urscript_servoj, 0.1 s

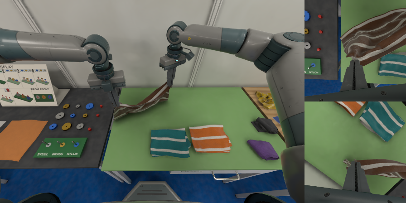R joints 97 25 -93 91 -84 90 33, 642 -99 1053, 0 0 -100, -53 85 0, 3. L joints 106 42 -101 125 99 -83 93, 490 174 1054, 1 0 -100, 20 -98 0, 3. Torso joints 743. Base. Head 0 48. Camera 135 1 1466, 67 0 -75, 0 -100 0
servoj([1.7001, 0.4401, -1.6168, 1.5883, -1.4582, 1.5787, 0.5832]) # right
rq_move(250) # right
servoj([1.8556, 0.7256, -1.7604, 2.1761, 1.7344, -1.4522, 1.6209]) # left
rq_move(250) # left
set_torso([0.743])
set_base([0.000, 0.000, 0.0000])
set_head([0.0012, 0.8378])

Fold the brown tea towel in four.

servoj([1.7502, 0.4951, -1.6019, 1.6200, -1.4056, 1.6215, 0.7297]) # right
rq_move(255) # right
servoj([1.8967, 0.7033, -1.7324, 2.0680, 1.8018, -1.4971, 1.4842]) # left
rq_move(255) # left
set_base([0.000, 0.000, 0.0001])
